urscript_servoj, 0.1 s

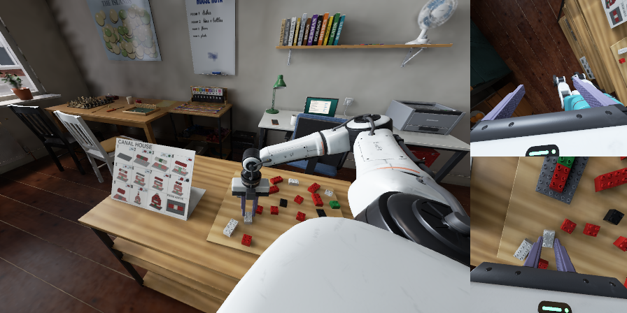R joints 99 82 -123 113 -99 68 84, 354 -415 60, 0 0 -100, -78 -62 0, 29. L joints -14 141 46 94 142 -102 38, 358 257 494, 0 0 -100, 0 -100 0, 128. Torso joints 389. Base. Head -49 33. Camera 128 -68 598, 55 -64 -55, -76 -65 0
servoj([1.7364, 1.4356, -2.1415, 1.9801, -1.7220, 1.1922, 1.4706]) # right
rq_move(197) # right
servoj([-0.2406, 2.4573, 0.8002, 1.6477, 2.4811, -1.7878, 0.6670]) # left
rq_move(0) # left
set_torso([0.389])
set_base([0.000, 0.000, 0.0000])
set_head([-0.8612, 0.5776])

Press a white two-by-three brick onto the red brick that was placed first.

servoj([1.7133, 1.4201, -2.1489, 1.9692, -1.7312, 1.1635, 1.4800]) # right
set_base([0.000, 0.000, 0.0004])
set_head([-0.8589, 0.5772])
